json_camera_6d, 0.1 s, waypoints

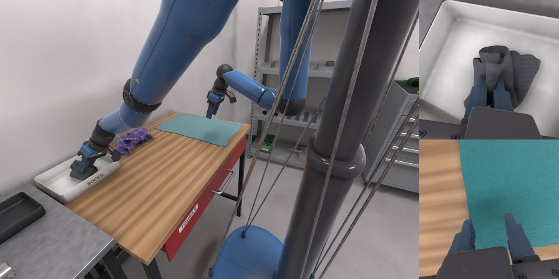R 9 -132 979, -26 74 62, 47 -46 75, 44. L -518 118 782, -60 74 30, 26 -18 95, 13. Base. Camera 1361, -4 -86 -50
{"right": {"position": [0.009, -0.132, 0.979], "rotation": [-0.841, -0.490, 0.230, 0.474, -0.461, 0.751], "gripper": 0.044}, "left": {"position": [-0.518, 0.118, 0.782], "rotation": [-0.758, -0.647, 0.083, 0.256, -0.178, 0.950], "gripper": 0.013}, "base": [0.000, 0.000, 0.000]}

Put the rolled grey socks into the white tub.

{"right": {"position": [0.009, -0.133, 0.979], "rotation": [-0.842, -0.489, 0.228, 0.472, -0.463, 0.750], "gripper": 0.044}, "left": {"position": [-0.517, 0.117, 0.782], "rotation": [-0.760, -0.644, 0.085, 0.256, -0.176, 0.950], "gripper": 0.031}, "base": [0.000, 0.000, 0.000]}
